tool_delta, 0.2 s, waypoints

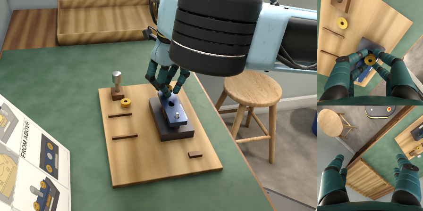R 139 219 936, 0 100 0, -47 0 -88, 112, tips 19 -66 131, 19 66 131, -19 66 131, -19 -66 131. L 40 447 628, 1 100 0, 77 -1 64, 9, tips 19 13 131, 19 -12 131, -19 -12 131, -19 13 131. Camera 1334, 3 63 78, 100 -4 0

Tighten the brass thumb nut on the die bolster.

R500501500 L500500500501500434492t500496500i500505500m500505500r500494500
